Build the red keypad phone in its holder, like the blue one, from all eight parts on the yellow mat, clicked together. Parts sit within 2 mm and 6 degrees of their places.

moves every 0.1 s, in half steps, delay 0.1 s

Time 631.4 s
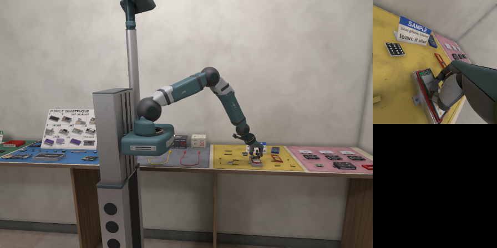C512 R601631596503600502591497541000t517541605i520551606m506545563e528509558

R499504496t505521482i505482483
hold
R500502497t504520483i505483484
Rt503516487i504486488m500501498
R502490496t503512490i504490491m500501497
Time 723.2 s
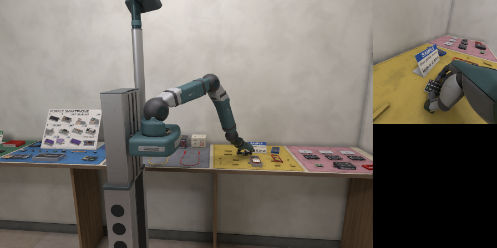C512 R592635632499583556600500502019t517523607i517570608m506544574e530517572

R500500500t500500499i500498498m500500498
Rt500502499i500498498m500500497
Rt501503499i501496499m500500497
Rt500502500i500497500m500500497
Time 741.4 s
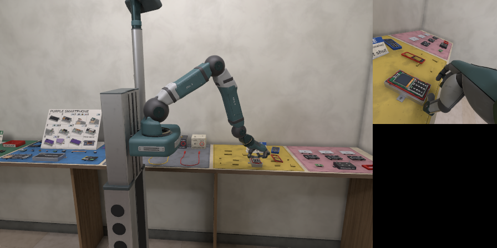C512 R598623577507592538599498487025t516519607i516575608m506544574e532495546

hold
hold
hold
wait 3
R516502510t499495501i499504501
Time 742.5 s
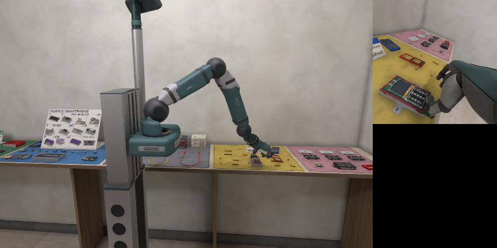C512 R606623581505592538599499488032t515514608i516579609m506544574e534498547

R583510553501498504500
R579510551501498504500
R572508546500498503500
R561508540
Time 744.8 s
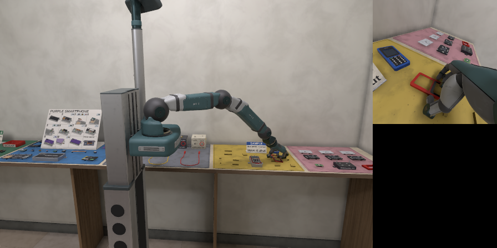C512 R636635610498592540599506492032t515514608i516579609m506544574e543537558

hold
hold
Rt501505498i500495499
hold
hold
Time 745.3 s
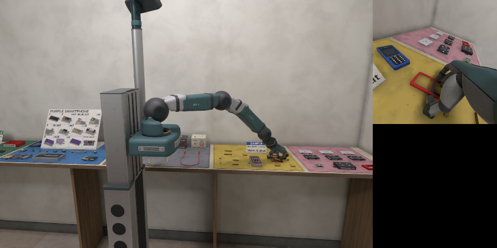C512 R637637610499591540600505492031t516515608i516578608m506544574e543538558

Rt500500501i500499500
Rt499503500i500496499m500500498
Rt500507499i501493498m500500497
Ri501492498m500500497
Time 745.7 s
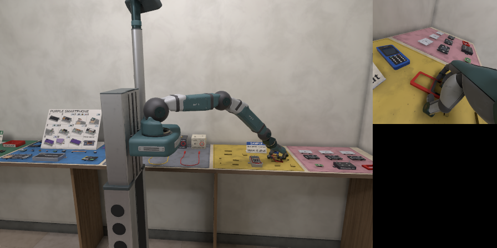C512 R636637610499592540600505492028t516517607i516577607m506544574e543538558

Rt501510497i501491498m500500497
Rm500500497
Rm500500497
Rt500508498m500500497
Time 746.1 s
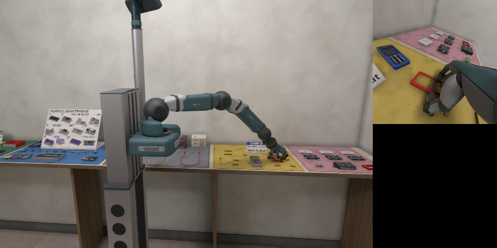C512 R636637610499592540600505492027t516518607i516576607m506544570e543538558

R500498500m500500497
R500490500
R500478503499498498500i502490497m500500497
R500466503497496497500
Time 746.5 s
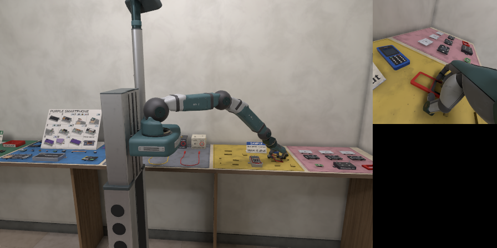C512 R636636610499592540600505492026t516519606i516577608m506544566e543537558

R498462504495492497500
R497468505490488495500t500507499m500501498
R497476508489482494500
R496482511486480491500
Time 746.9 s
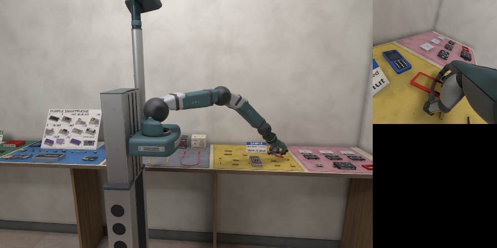C512 R636630611499593537600502497026t516519606i517577608m506544564e542531558

R495486512485478489500
R494490511484476488500
R492492512483474486500
R493492514483472486500
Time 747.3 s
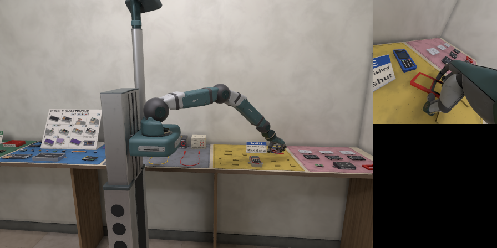C512 R635627613501596527599495513027t516519606i517576608m506545563e541529559

R493490514481472484500
R493490514481472484500
R492490515480472486500
R491492514480472486500
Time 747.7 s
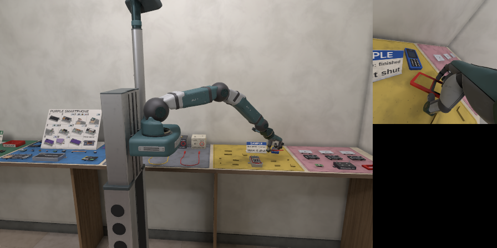C512 R634625615507599515593488533027t516519606i517576608m506545563e540527561

R491492514481472484500
R491492514481472484500
R491492514481472484500
R491492514481474484500
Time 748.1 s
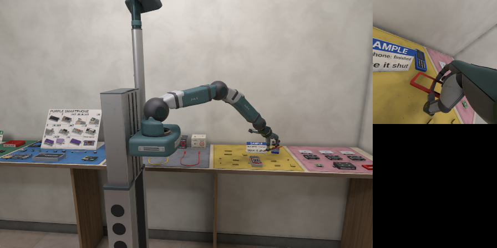C512 R633624617515599504585485551027t516519606i517576608m506545563e539525562

R491492514481474484500
R491492514480474483500
R491494511480474483500
R491494511481476484500
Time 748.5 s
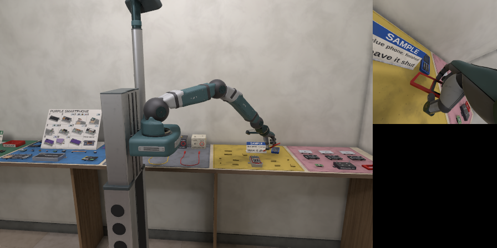C512 R631622620528596494570484570027t516519606i517576608m506545563e537524564

R492494512484478488500
R492494509487482488500
R494496505489486491500
R497498503492490494500
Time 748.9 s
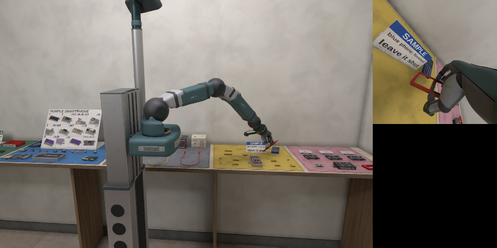C512 R630620622538592488557487581027t516519606i517576608m506545563e536522566

R500498503496494495500
hold
hold
hold
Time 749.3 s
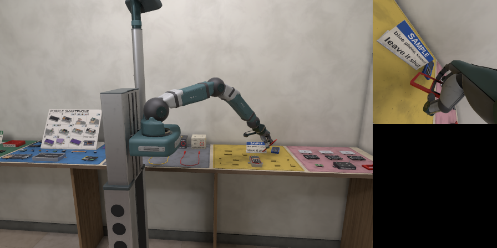C512 R630620622543589486551488585027t516519606i517576608m506545563e536522566

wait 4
R483506496498500504500
R468512491497500508500
R460516487496500511500
R464518489498500510500
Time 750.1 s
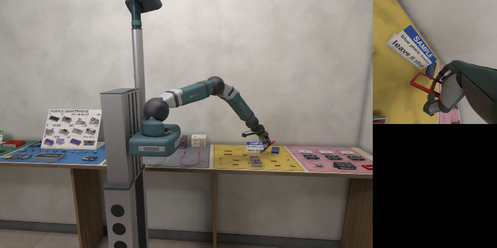C512 R626622621540591485552491585027t516519606i517576608m506545563e535520566

R478526490498500507500
R495530494
R509532492498500501500
R515528490
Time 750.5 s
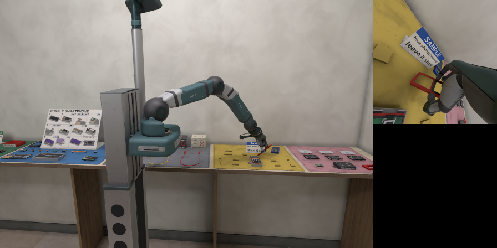C512 R622626619536592484553494585027t516519606i517576608m506545563e535520566

R515524490499500498500
R512522492
R512520495
R509520495500502500500
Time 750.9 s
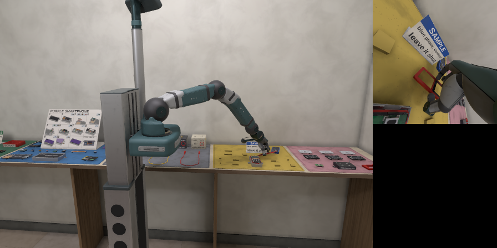C512 R625632618537591483553495585027t516519606i517576608m506545563e536525566

R507518496
R505514496
R503510497
R502508499t501506499i500495500
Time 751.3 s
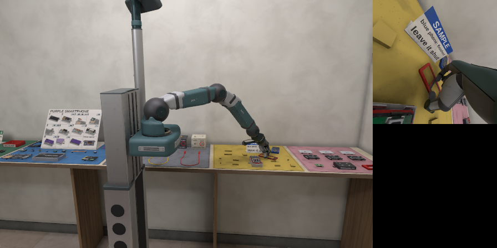C512 R626635617536591482553495584017t516525606i518568605m506545563e537529566

Rt501505499
Rt501498501i500498503m500499512
Rt501500502i500498503
Rt501501502i500497502
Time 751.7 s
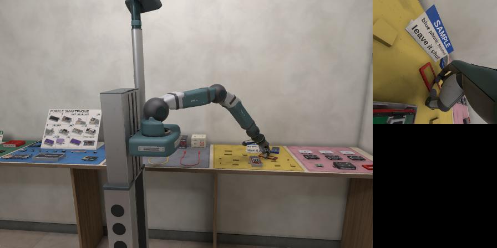C512 R626636617537591482553495584011t517528605i518564606m506543568e538530566

Ri500496501
Rt501504500i501495500
R500500500t501504500i501495500
R500500500i501495500
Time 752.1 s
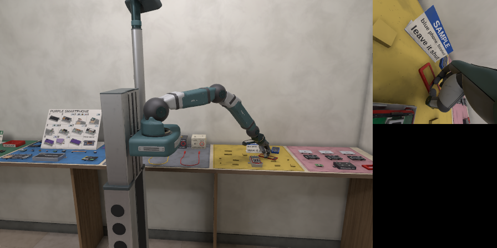C512 R626636617537591482553495584006t517530606i518560608m506544574e538530566

Rt500503500i500495500
Rt500503500i500495500
Rt500503500i500495500
Rt500501500i501495500
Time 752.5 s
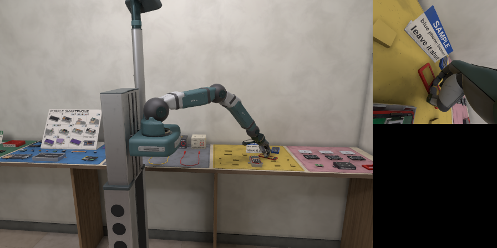C512 R626635617537591482553495584000t518535606i519555608m506544574e538530566

Rt500502499i500497499m500500499
Rt500502498i500498498m500500498
Rt500496503i499507502m500500499
Rt498484507i497521506
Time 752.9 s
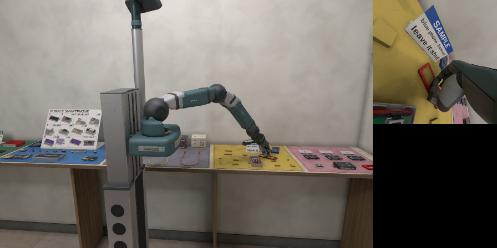C512 R626636617536591482553495584000t518537605i519551606m506544573e538530566

Rt496478507i496529507m500500501
Rt498478506i497527505
Rt498480502i498521501m500500501
Rt500486501i499514500
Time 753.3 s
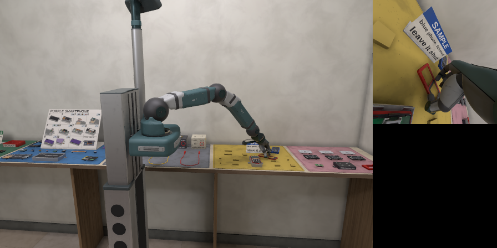C512 R626635617537591483553495584025t514520611i516577613m506544574e537529566

Rt500495500i500505500
Ri500496500
R502494499t501500501i500494500
R503486497t502500501i500495500
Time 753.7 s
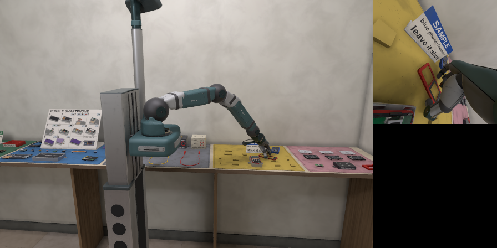C512 R626635617536591482553495584040t513510612i515586613m506544574e538530566

R509476495t501501500
R518472490499500498500
R527474485499502498500t500501500i500499500
R531480481499502498500t500501500
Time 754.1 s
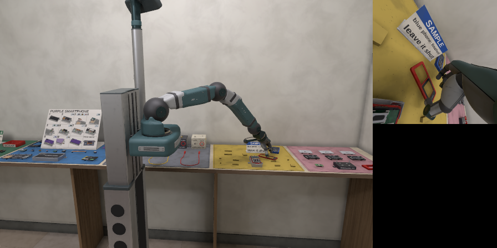C512 R629631616537591481554495584038t515510612i515583613m506544574e538527565

R527484482499502498500
R519488486
R509492492499500498500
R503498497
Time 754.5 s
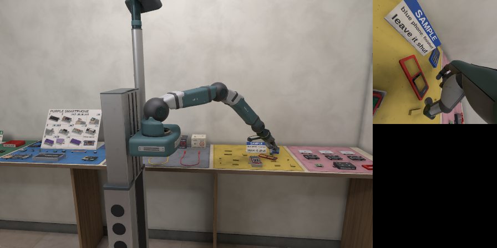C512 R634628613538591480555496584036t515511612i515582613m506544574e539527563

hold
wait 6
R502500499
hold
hold
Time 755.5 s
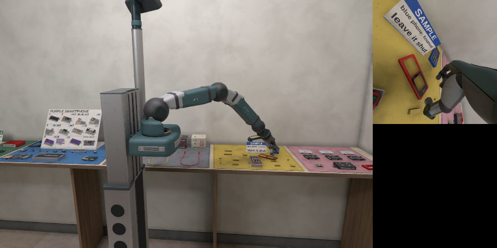C512 R634628612538590480555496584036t515511612i515582613m506544574e539527563

R502500499500500503500t500500499i500499498
R502498496502504506500t500503500i500497500
R503498495504510510500t501514498i502486497m500500498
R505496493506514513500t501505499i501496499m499500500
